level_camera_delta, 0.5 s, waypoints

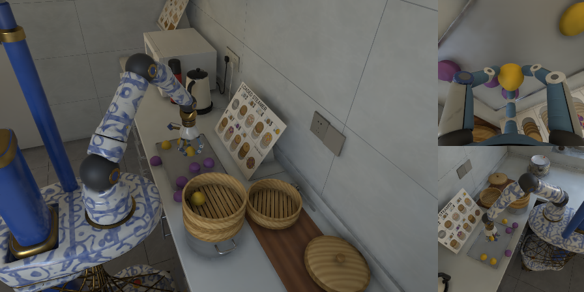R -107 898 1102, 1 100 1, 71 -2 71, 43, tips 0 -29 146, 26 14 146, -25 15 146. Base. Camera 968, 2 62 79, 100 -3 0

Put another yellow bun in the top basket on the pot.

R538406405503513494485t500504499i493496498m506496498 B500500500
